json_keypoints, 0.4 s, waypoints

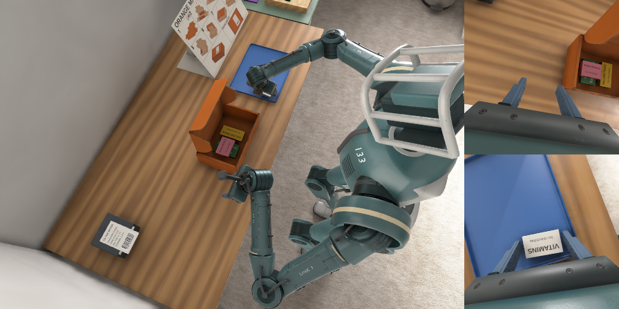R 495 -304 19, -5 -42 -91, -99 13 0, 81. L 454 188 137, 50 -1 -86, -1 -100 0, 60. Base. Camera 266 474 1171, 20 -35 -91, -93 -37 -6
{"right": {"points": [501.3, -253.4, 127.8, 544.9, -310.3, 19.1, 444.6, -297.5, 19.1]}, "left": {"points": [393.4, 189.3, 240.2, 453.3, 148.5, 136.6, 454.3, 228.2, 136.5]}, "base": [0.0, 0.0, 0.000]}

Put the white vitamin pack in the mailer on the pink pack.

{"right": {"points": [501.2, -253.5, 127.9, 543.8, -310.1, 19.1, 445.5, -297.7, 19.2]}, "left": {"points": [393.6, 189.1, 240.0, 453.5, 148.3, 136.4, 454.5, 228.1, 136.3]}, "base": [-0.1, 0.0, 0.000]}
